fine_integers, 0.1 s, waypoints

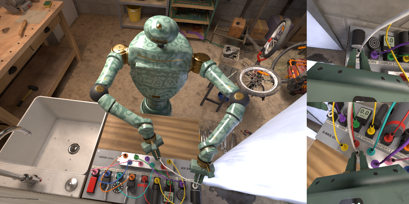R 585 59 86, 47 39 -79, 65 -76 1, 11. L 686 279 82, 62 -5 -79, -8 -100 0, 11. Base. Camera 823 40 997, -55 -5 -83, -13 99 3
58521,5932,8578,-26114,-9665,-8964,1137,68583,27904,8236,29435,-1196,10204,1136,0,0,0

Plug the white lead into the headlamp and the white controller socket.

58555,5958,8567,-26195,-9651,-8889,34,68616,27860,8284,29435,-1200,10207,36,-36,-14,5
